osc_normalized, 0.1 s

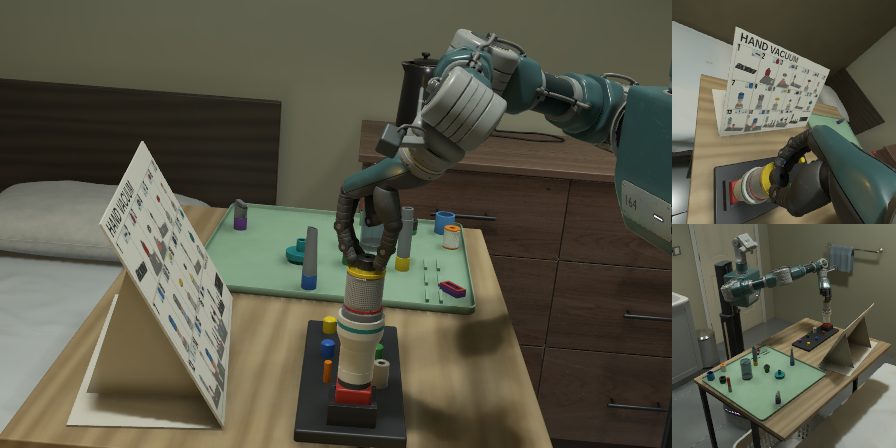R 572 169 237, 0 0 -100, 57 -82 0, 22, tips 15 26 125, 24 62 126, 6 65 126, -10 43 56, -22 42 51. Base. Camera 880 1192 615, -24 -92 -31, -97 23 7

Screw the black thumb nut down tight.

[-0.002, -0.006, 0.001, 0.009, 0.008, 0.282, 0.46, 0.000, 0.000, 0.000, 0.001, 0.010, 0.001, 0.000, 0.000, 0.000, 0.000, 0.000, 0.000, 0.000, 0.000, 0.000, 0.000, 0.000, 0.000]
